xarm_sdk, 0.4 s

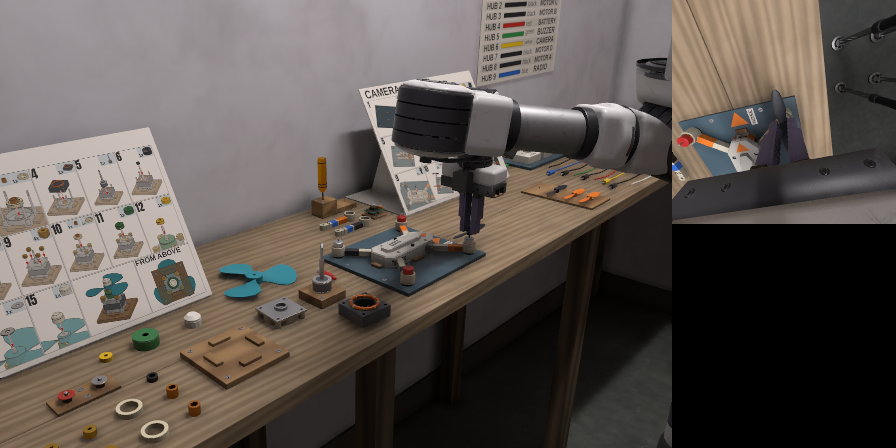R 575 -30 63, 0 -1 -100, -100 1 0, 11. Base. Camera -33 947 504, 65 -67 -36, -71 -70 0
arm.set_servo_cartesian([575.3, -30.3, 63.1, 180.0, -0.3, -90.4])
arm.set_gripper_position(88)
base.move(0.0, 0.0, 0.0)

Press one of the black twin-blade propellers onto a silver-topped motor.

arm.set_servo_cartesian([575.3, -30.3, 57.3, 180.0, -0.3, -90.4])
arm.set_gripper_position(0)
